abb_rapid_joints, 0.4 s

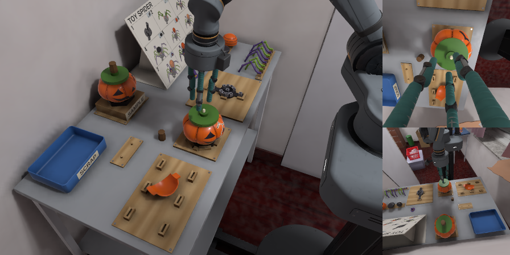R joints 65 -79 34 97 -15 53 -136, 515 -46 172, 4 0 -100, -69 -72 -3, 43. Torso joints 801. Base. Camera 257 576 757, 29 -63 -72, -91 -42 0
MoveAbsJ [65.1,-79.4,34.5,97.3,-15.0,53.5,-135.6], vmax, fine, tool0;
g_MoveTo 42.6;
Set_torso [801.3];
Set_base [0.0,0.0,0.0];

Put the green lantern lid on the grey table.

MoveAbsJ [69.0,-83.0,40.5,95.9,-13.3,50.5,-134.8], vmax, fine, tool0;
Set_torso [804.0];
Set_base [-0.3,0.0,0.0];
